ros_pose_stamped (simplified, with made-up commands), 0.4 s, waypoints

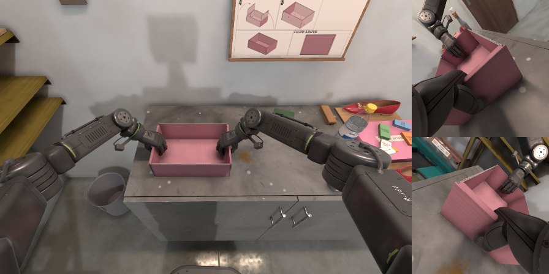R 554 -75 835, 0 -8 -100, -4 100 -8, 11, tips 12 34 103, 16 57 104, 4 58 104, -11 57 101, -23 57 91. L 550 208 832, 2 0 -100, -4 100 0, 3, tips 14 -33 103, 18 -49 105, 4 -50 104, -11 -50 103, -23 -53 91. Base. Head 2 51. Camera 130 3 1466, 62 2 -78, 3 -100 0
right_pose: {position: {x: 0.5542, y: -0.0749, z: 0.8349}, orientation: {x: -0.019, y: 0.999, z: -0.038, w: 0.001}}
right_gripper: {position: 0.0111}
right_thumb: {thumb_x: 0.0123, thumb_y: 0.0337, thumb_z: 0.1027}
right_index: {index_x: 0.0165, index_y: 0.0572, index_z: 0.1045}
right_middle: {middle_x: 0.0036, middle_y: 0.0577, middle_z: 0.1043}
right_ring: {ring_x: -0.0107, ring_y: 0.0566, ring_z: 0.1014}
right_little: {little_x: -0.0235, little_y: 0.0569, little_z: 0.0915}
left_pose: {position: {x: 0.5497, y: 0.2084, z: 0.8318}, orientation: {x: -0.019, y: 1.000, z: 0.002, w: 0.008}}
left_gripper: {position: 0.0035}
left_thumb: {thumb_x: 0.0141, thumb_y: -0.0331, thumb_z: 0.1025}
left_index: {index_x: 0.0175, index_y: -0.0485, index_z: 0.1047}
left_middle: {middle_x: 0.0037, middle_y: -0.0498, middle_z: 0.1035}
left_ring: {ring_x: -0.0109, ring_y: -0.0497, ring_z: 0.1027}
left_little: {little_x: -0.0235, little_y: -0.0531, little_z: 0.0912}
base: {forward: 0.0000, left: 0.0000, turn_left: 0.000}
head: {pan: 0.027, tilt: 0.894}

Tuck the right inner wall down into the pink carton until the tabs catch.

right_pose: {position: {x: 0.5548, y: -0.0814, z: 0.8332}, orientation: {x: -0.016, y: 1.000, z: -0.018, w: 0.000}}
right_gripper: {position: 0.0000}
right_thumb: {thumb_x: 0.0164, thumb_y: 0.0659, thumb_z: 0.0826}
right_index: {index_x: 0.0168, index_y: 0.0363, index_z: 0.0958}
right_middle: {middle_x: 0.0034, middle_y: 0.0489, middle_z: 0.1004}
right_ring: {ring_x: -0.0103, ring_y: 0.0496, ring_z: 0.0993}
right_little: {little_x: -0.0235, little_y: 0.0579, little_z: 0.0915}
left_pose: {position: {x: 0.5488, y: 0.2079, z: 0.8280}, orientation: {x: -0.020, y: 1.000, z: 0.003, w: 0.007}}
left_gripper: {position: 0.0000}
left_thumb: {thumb_x: 0.0209, thumb_y: -0.0689, thumb_z: 0.0770}
left_index: {index_x: 0.0159, index_y: -0.0256, index_z: 0.0927}
left_middle: {middle_x: 0.0039, middle_y: -0.0415, middle_z: 0.0991}
left_ring: {ring_x: -0.0099, ring_y: -0.0415, ring_z: 0.0988}
left_little: {little_x: -0.0225, little_y: -0.0517, little_z: 0.0912}
base: {forward: 0.0000, left: -0.0001, turn_left: -0.001}
head: {pan: 0.028, tilt: 0.893}
